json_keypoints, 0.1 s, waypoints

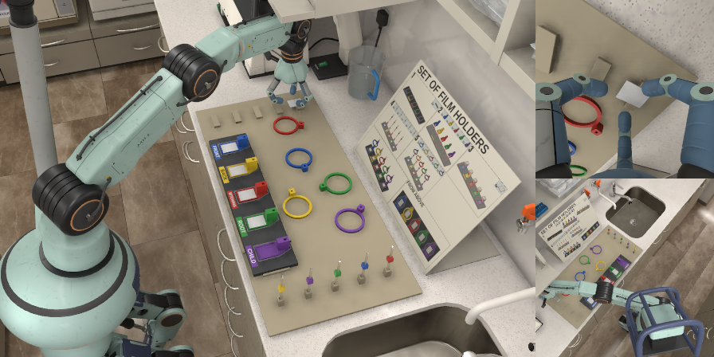R 570 334 29, -1 -1 -100, 100 0 -1, 45, tips 0 -31 133, 27 15 133, -26 15 133. Base. Camera 145 -868 1086, 19 65 -74, 96 -29 -1
{"arm": {"points": [571.3, 334.8, 149.2, 537.9, 334.2, 29.4, 603.1, 334.1, 29.0], "thumb": [0.0, -30.5, 132.7], "index": [27.0, 15.1, 132.9], "middle": [-26.3, 15.3, 132.8]}, "base": [0.0, 0.0, 0.000]}

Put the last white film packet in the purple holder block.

{"arm": {"points": [571.0, 334.7, 148.2, 537.4, 334.3, 28.3, 603.7, 334.1, 28.0], "thumb": [0.0, -30.2, 132.7], "index": [26.9, 14.7, 132.7], "middle": [-26.2, 15.2, 132.8]}, "base": [0.2, -0.4, 0.000]}
